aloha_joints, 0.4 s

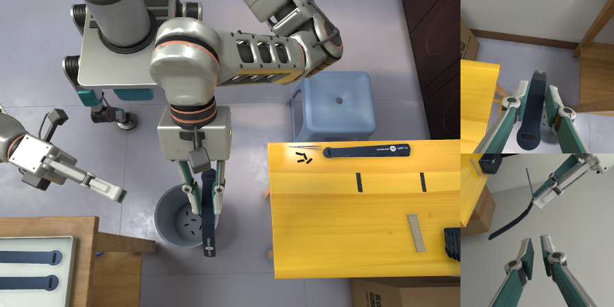R joints 46 11 -40 102 -123 36 -132, 645 119 886, 43 90 0, 0 0 100, 13. L joints 72 39 -35 118 97 -140 -85, 670 291 906, 57 4 -82, -5 -100 -8, 25. Torso joints 161. Camera 756 334 1478, -29 0 -96, 2 100 0
[1.249, 0.675, -0.606, 2.066, 1.699, -2.442, -1.491, 0.17, 0.809, 0.193, -0.704, 1.773, -2.149, 0.622, -2.304, 0.09, 0.161]

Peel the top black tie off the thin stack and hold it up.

[1.244, 0.461, -0.575, 1.943, 1.580, -2.326, -1.872, 0.15, 0.829, 0.161, -0.716, 1.733, -2.155, 0.614, -2.306, 0.09, 0.160]
